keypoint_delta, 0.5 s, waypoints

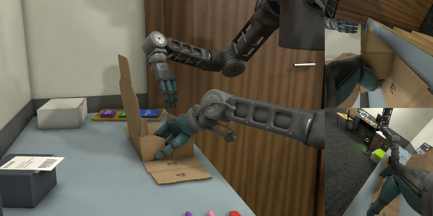R 21 246 1239, 6 100 2, 25 1 -97, 96, tips 15 -12 123, 21 104 125, 4 107 125, -13 107 121. L -16 329 919, -70 69 -17, 24 0 -97, 0, tips 14 -41 123, 21 -54 124, 5 -54 124, -12 -54 122. Base. Camera 349, 0 21 98, 100 2 0

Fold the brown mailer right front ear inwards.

R483544502506499501506499501t500500501i501501500m500499500r500500500 L504513499498497498498498498t503485494i499508497m499503499r500503499 B500500500
